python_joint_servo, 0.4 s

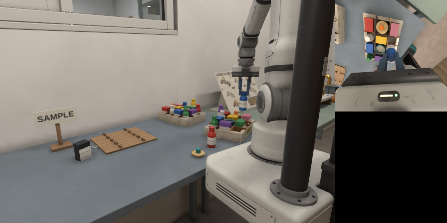R joints 34 1 129 1 50 16, 354 -196 196, 0 1 -100, -77 -64 -1, 21. Torso joints 521. Base. Camera -288 583 368, 83 -49 -25, -51 -86 -3
arm.servo_j([0.594, 0.024, 2.250, 0.012, 0.870, 0.273])
arm.gripper.move(0.021)
torso.move(0.521)
base.move(0.000, 0.000, 0.000)

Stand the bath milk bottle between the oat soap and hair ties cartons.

arm.servo_j([0.614, 0.061, 2.248, 0.003, 0.833, 0.258])
arm.gripper.move(0.000)
